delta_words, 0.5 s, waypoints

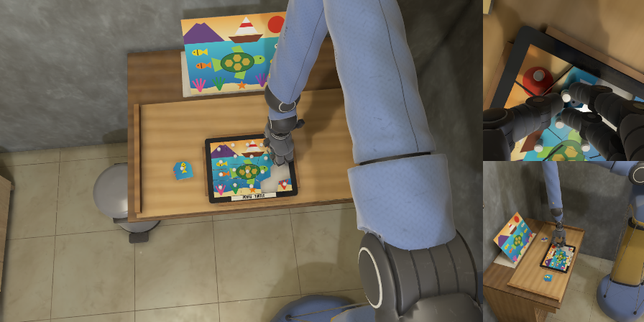R 107 1291 514, 1 100 4, 47 3 -88, 0, tips 0 -11 177, 15 15 179, -15 8 177. Base. Camera 1348, 0 94 35, 100 0 0

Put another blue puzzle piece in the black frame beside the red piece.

R left 2 down 5 near 2 tipaway 5 tipright 1 close 1t500504498i500495498m500500500 B500500501
